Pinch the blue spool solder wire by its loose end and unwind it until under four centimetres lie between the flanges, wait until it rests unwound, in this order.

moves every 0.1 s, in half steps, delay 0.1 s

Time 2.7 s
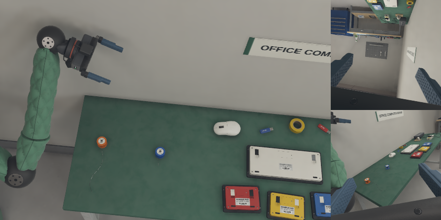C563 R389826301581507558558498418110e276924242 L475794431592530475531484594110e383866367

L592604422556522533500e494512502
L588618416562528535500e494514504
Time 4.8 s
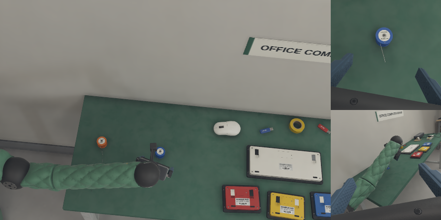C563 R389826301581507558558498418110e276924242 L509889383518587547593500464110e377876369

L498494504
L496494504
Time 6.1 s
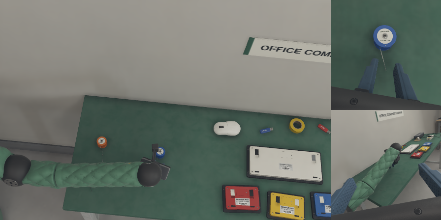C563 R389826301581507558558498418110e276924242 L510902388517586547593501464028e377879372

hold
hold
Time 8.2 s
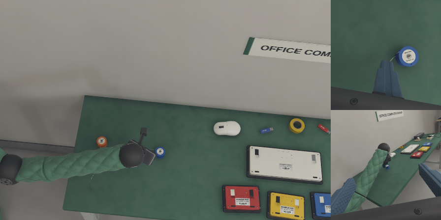C563 R389826301581507558558498418110e276924242 L499896401527587541583500445000e367893378

L520486549500522500500
L532488542500522500500
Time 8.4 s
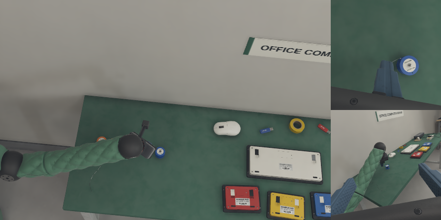C563 R389826301581507558558498418110e276924242 L501894407531587538578500437000e367894382

L540490536500520500500
L549488528502516498500
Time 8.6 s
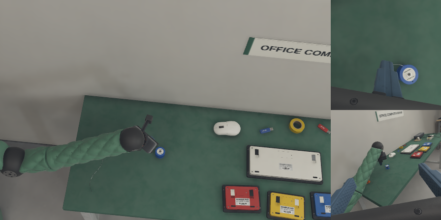C563 R389826301581507558558498418110e276924242 L504893411534587535573500431000e369893386

L553488517502512496500
L558488501502508496500
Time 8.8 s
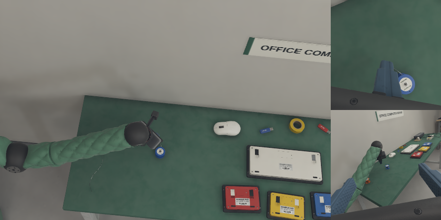C563 R389826301581507558558498418110e276924242 L510892415536587534568500427000e372890389

L559488489502504496500
L557488473502502496500
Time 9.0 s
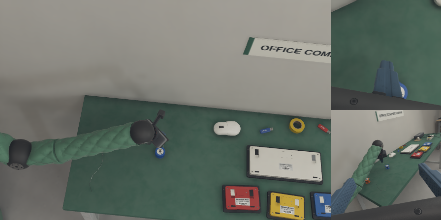C563 R389826301581507558558498418110e276924242 L516892415538586533566500425000e376886391

L550488460502502496500
L541486448502500496500
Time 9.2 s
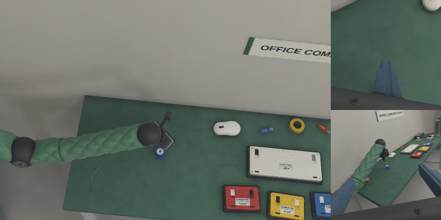C563 R389826301581507558558498418110e276924242 L523891413539586534565500424000e380880391

L529488437502500496500
L515488431
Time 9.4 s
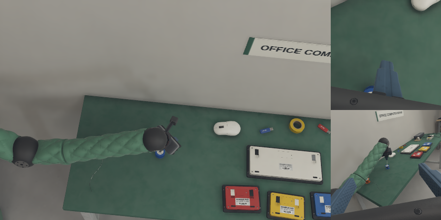C563 R389826301581507558558498418110e276924242 L528890407540585535565500424000e383876389

L503488430
L493490442
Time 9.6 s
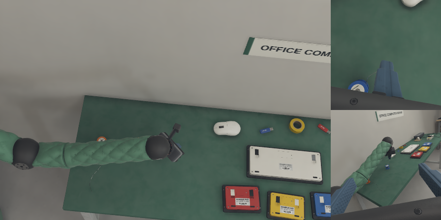C563 R389826301581507558558498418110e276924242 L530889400541584535565500424000e384873386

L488494461
L493494484
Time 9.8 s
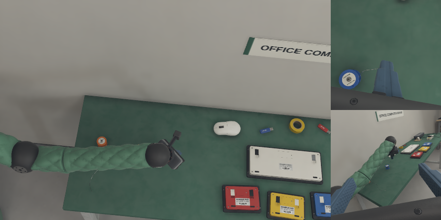C563 R389826301581507558558498418110e276924242 L529889393541584535565500424000e384872382

L496496496
hold
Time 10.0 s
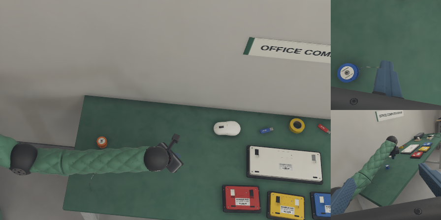C563 R389826301581507558558498418110e276924242 L529888391541584535565500424000e383872381

hold
L492496492
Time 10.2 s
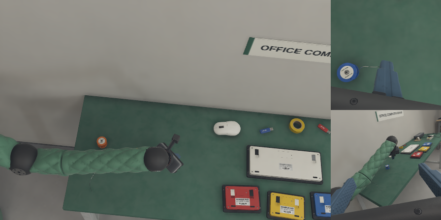C563 R389826301581507558558498418110e276924242 L529888391541584535565500424000e383873381

L485494479
L468492462498500502500
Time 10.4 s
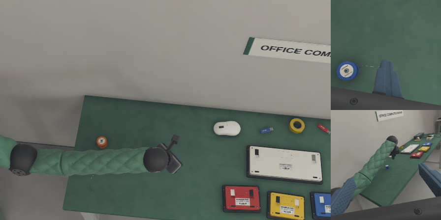C563 R389826301581507558558498418110e276924242 L528888389541584535565500424000e383873380

L450490454498500504500
L434490457498500504500
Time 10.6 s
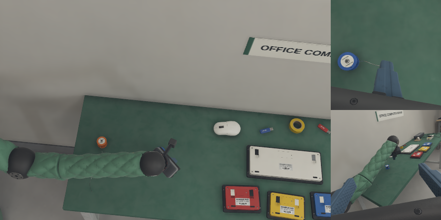C563 R389826301581507558558498418110e276924242 L524888385540585534565500424000e381875378

L420490466496500504500
L410490490496500504500
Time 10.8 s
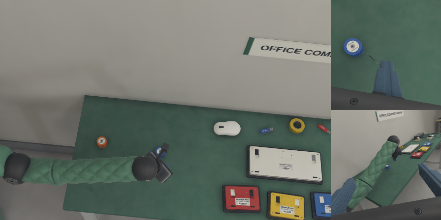C563 R389826301581507558558498419110e276924242 L516887380539586533565500424000e377879374

L408490508496500506500
L408490532
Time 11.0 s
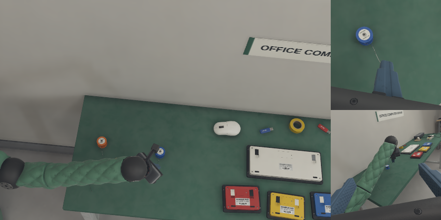C563 R389826301581507558558498419110e276924242 L506886379538587532565500424000e371886372

L416490550
L426492573
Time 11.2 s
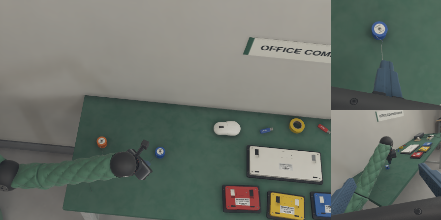C563 R389826301581507558558498419110e276924242 L497885383537587531564500424000e365892371

L444490587
L463490602
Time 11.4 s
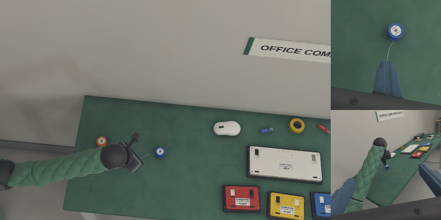C563 R389826301581507558558498418110e276924242 L490884391537587531564500424000e361897373

L487490609
L511490609
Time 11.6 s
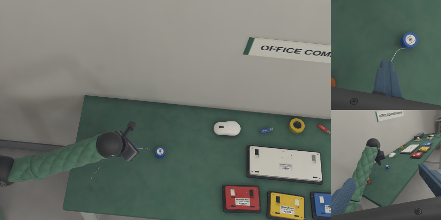C563 R389826301581507558558498418110e276924242 L487883401537587531565500424000e359900378

L533490602e539482564
L556490593
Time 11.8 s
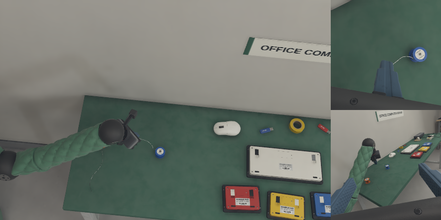C563 R389826301581507558558498418110e276924242 L489882412537588531565500424000e361900384

L572490580
L587488556502500498500
